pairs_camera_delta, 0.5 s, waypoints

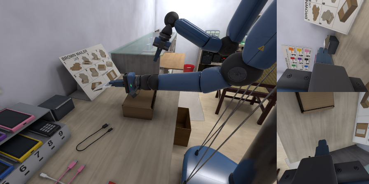R 106 -203 795, -31 80 52, -93 -37 2, 0. L -134 -45 664, -97 0 25, 13 86 49, 0. Base. Camera 1266, -3 -86 -51

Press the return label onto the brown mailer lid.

R: position x=-85 y=+76 z=-17 rotation rx=-1.1 ry=+5.3 rz=-8.8 grip=+1 | L: position x=+174 y=-3 z=+25 rotation rx=+0.0 ry=+0.0 rz=+0.1 grip=-1 | base forward=+0 left=+0 turn_left=+0.0
